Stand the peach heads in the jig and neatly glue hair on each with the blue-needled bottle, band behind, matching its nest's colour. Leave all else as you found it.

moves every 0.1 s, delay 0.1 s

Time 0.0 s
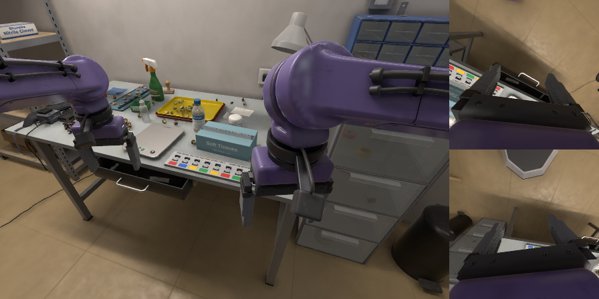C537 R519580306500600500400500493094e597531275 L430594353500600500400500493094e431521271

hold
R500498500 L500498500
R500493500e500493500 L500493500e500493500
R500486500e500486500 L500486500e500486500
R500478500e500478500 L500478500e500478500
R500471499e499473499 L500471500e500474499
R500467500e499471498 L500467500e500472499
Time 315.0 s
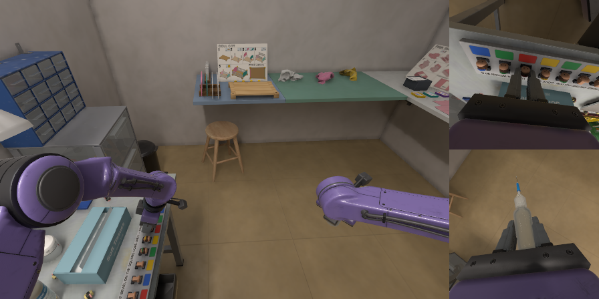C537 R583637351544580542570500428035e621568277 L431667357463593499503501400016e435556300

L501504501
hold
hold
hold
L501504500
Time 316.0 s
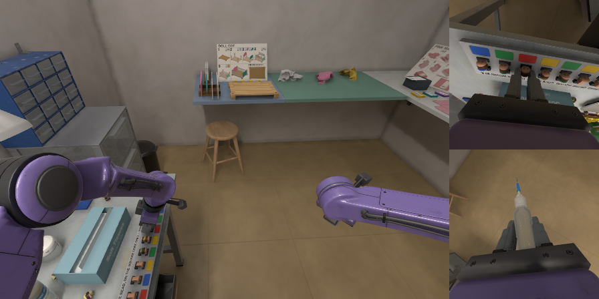C537 R582637351543580542570500428035e620568277 L431667357464593500503501400016e435556300

hold
hold
hold
hold
L500500500
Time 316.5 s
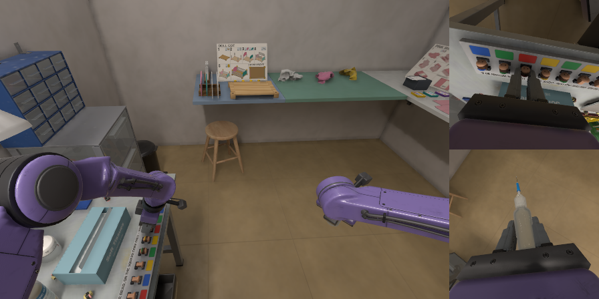C537 R582637351543580542570500428035e620568277 L431666357463593499503501400016e435556300

hold
hold
L500500500500500500511
hold
hold
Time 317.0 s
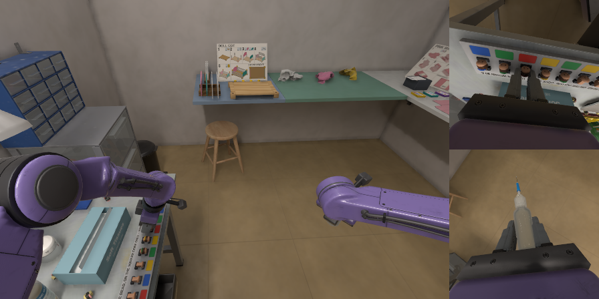C537 R582637351543580542570500428035e620568276 L431667357464593499503501400024e435556300

L500498499
L501494499
L501492499499500497500
L501492499499500494500
L500494500500499489500
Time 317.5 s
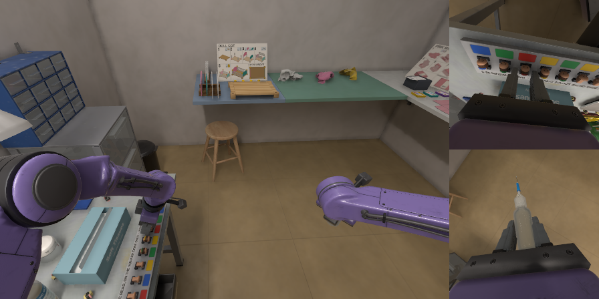C537 R582637351543580542570500428035e620568276 L431665356464593499503501400027e434555299

L499494500501498484500
L499493500501498480500
L499492500501498478500
L500492501501498479500
L500494501501498483500
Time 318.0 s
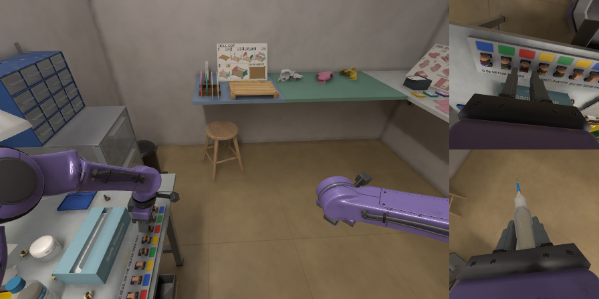C537 R582637351543580542570500429035e620568276 L431663356484599499505500400027e422552297

L500496501501499488500
hold
hold
L500499499500500499473
hold
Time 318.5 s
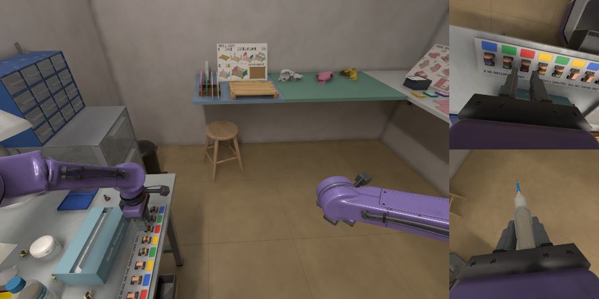C537 R582637351543580542570500428035e621568276 L431661357500600500506500400027e413553294

hold
L500500500
hold
hold
L500501500
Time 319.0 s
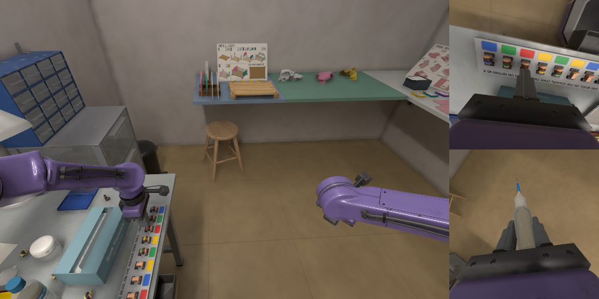C537 R582637351543580542570500428035e620568277 L431661357500600500506500400000e413553294

L500503500e497504501
L500506500
L500507500
L500508500
L500506500
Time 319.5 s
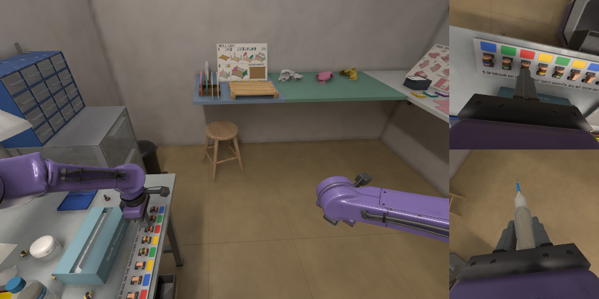C537 R582637351543580542570500429035e620568277 L431662357500600500506500400000e412554295

L500506499
L500505499
L500505500
L500504500
hold
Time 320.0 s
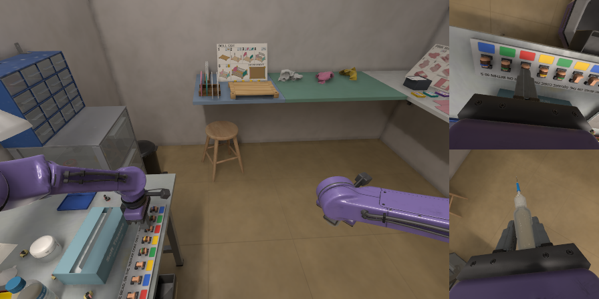C537 R582637351543580542570500428035e620568277 L431664357500600500506500400000e412555295

hold
R493498491496499504500 L500498499499500500500
R486495480492498508500 L500493499
R474490461485496516500 L500487500
R465487445479495521500 L500480500
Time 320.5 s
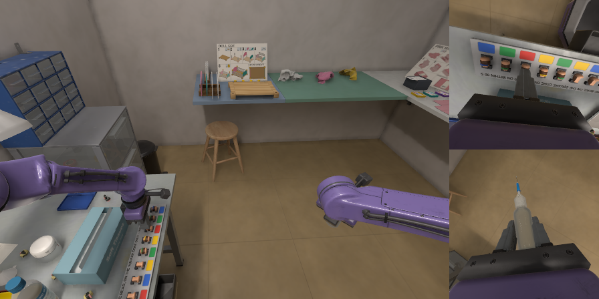C537 R581636349541582540570500429035e621568275 L431664356500600500506500400000e412555295

R459483433474494525500 L500471499
R455481428471494526500 L500463499e495481488
R454480426470493526500 L500458500
R454479426469493526500 L500458500
R454478425468493525500 L500469500
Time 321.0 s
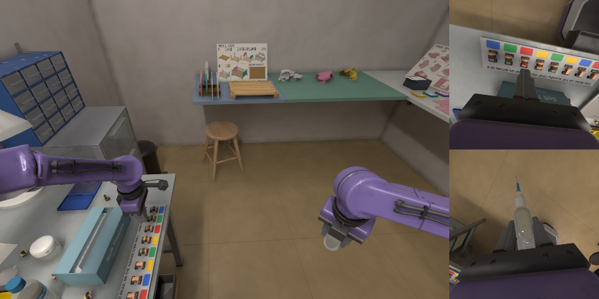C537 R566631325511599513575500434035e626570266 L431653357500600500507500400000e411549292

R455476425468493525500 L500482500
R455475425467493524500
R456474425467493524500
R456473425466493523500
R458473427467494522500
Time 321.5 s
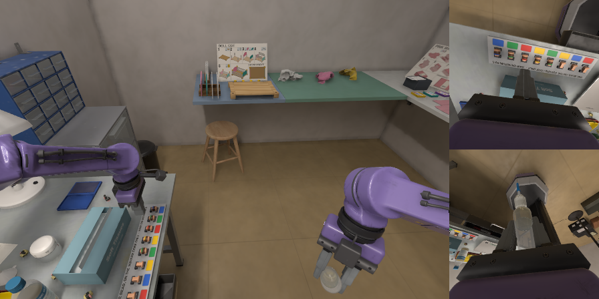C537 R549622296480594471581500442035e627572262 L431645357500600500506500400000e411545289

R465476438471495519500
R473480452477496515500
R484487471
R492493485492498505500
hold
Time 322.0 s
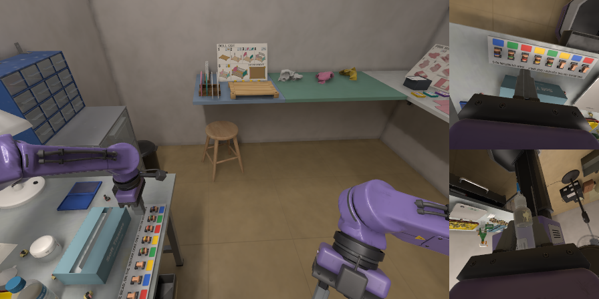C537 R536613273463571440585500448035e628572262 L431645357500600500506500400000e411545289

hold
hold
hold
B501500504
B503500512
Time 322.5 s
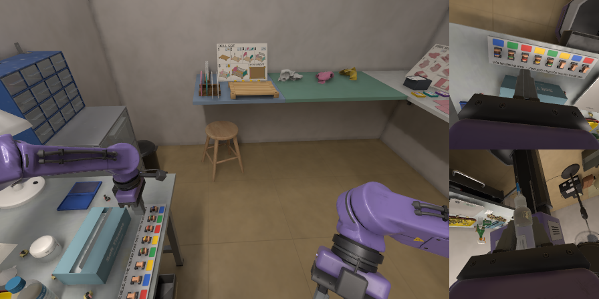C537 R535613272462568437586500448035e627572262 L431645357500600500506500400000e411545289

B505500522
L498501500 B507500531
R498500501 B509500540
B512500549
B514501556
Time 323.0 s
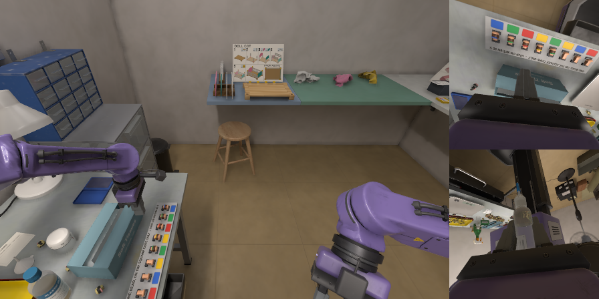C537 R535613272462568437586500448035e627572262 L431645357500600500506500400000e411545289

L499500500 B515501563
B516501569
B517501574
L499499499 B519501579
B520502584
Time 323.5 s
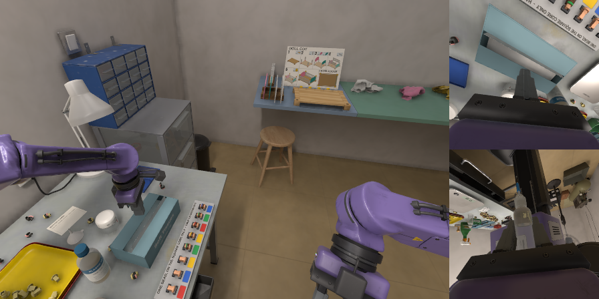C537 R535613272462568437586500448035e627572263 L431645356500600500506500400000e410545289

L499500500 B521502587
B521502588
B521502588
B521502589
B520502588
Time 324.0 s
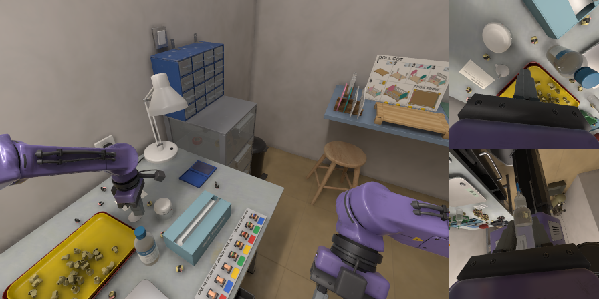C537 R535613272462568437586500448035e627572262 L431645356500600500506500400000e410545289

B520502585
B519502582
B519502578
B518502574
B516502568
